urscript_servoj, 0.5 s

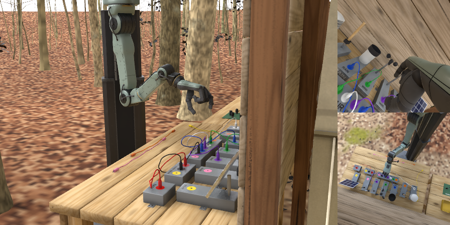R joints -33 1 125 12 -67 -27, 497 339 244, 39 17 -91, 47 81 35, 44, tips 18 13 146, 20 99 146, 8 53 89, -13 49 80. Torso joints 739. Base. Camera 2149 -120 625, -96 17 -23, 18 98 -2
servoj([-0.5838, 0.0098, 2.1789, 0.2115, -1.1726, -0.4756])
rq_move(158)
set_thumb([0.018, 0.013, 0.146])
set_index([0.020, 0.099, 0.146])
set_middle([0.008, 0.053, 0.089])
set_ring([-0.013, 0.049, 0.080])
set_torso([0.739])
set_base([0.000, 0.000, 0.0000])

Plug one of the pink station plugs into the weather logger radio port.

servoj([-0.5040, -0.0308, 2.3604, 0.0043, -1.3089, 0.0861])
set_thumb([0.017, 0.013, 0.146])
set_middle([0.008, 0.052, 0.089])
set_base([0.000, 0.000, -0.0001])
